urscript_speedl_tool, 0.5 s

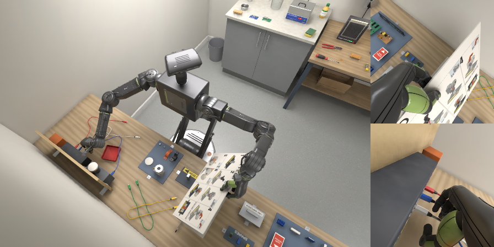R -771 1305 619, -33 94 -7, -81 -24 54, 17, tips 20 23 107, 17 65 108, 6 43 73, -10 40 66, -21 39 60. L 122 961 241, -67 72 19, -30 -50 81, 0, tips 22 -46 121, 23 -59 124, 6 -52 122, -10 -43 56, -22 -42 51. Base. Camera 1364, -5 85 53, 100 5 0

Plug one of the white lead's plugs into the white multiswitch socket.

speedl(in_tool([0.000, 0.002, 0.000, 0.00, 0.00, 0.00]), a=5) # right
rq_move(228) # right
set_thumb([-0.003, 0.006, 0.000]) # right
set_index([0.000, 0.000, 0.000]) # right
set_middle([0.000, 0.000, 0.000]) # right
set_ring([0.000, 0.000, 0.000]) # right
set_little([0.000, 0.000, 0.000]) # right
speedl(in_tool([0.001, 0.001, 0.001, 0.00, 0.00, 0.00]), a=5) # left
rq_move(255) # left
set_thumb([0.000, 0.000, 0.000]) # left
set_index([0.000, 0.000, 0.000]) # left
set_middle([0.000, 0.000, 0.000]) # left
set_ring([0.000, 0.000, 0.000]) # left
set_little([0.000, 0.000, 0.000]) # left
set_base([0.000, 0.000, -0.002])
